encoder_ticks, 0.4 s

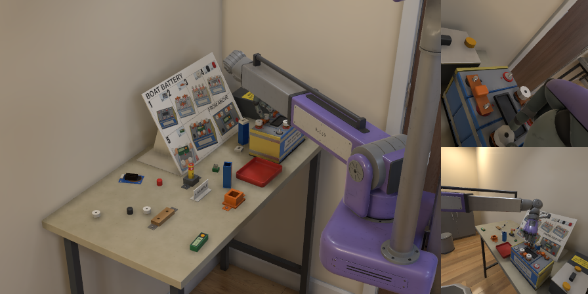R joints 35 89 253 -33 -105 114, 561 -482 135, 1 -1 -100, -89 -45 -1, 0, tips 8 35 120, 15 64 122, 7 32 71, -8 29 65, -17 31 57. Torso joints 697. Base. Camera -219 1504 1245, 37 -78 -50, -90 -44 0
2444,3062,253,1669,850,3345,0,8,35,120,15,64,122,7,32,71,-8,29,65,-17,31,57,697,0,0,2048

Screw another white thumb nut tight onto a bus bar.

2456,3064,285,1721,757,3495,0,8,33,120,15,64,123,7,32,70,-8,28,65,-17,31,57,697,0,0,2048
